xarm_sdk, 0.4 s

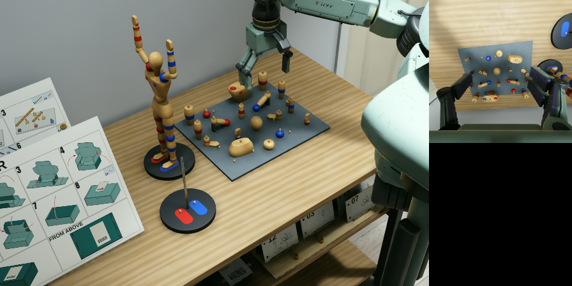R 698 -40 241, 0 0 -100, 10 99 0, 106. Base. Camera -206 700 1058, 63 -40 -66, -57 -82 -5
arm.set_servo_cartesian([698.1, -40.3, 241.3, -179.8, -0.2, 174.0])
arm.set_gripper_position(751)
base.move(0.0, 0.0, 0.0)

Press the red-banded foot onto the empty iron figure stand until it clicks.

arm.set_servo_cartesian([698.0, -40.2, 241.3, -179.8, -0.1, 174.0])
arm.set_gripper_position(342)
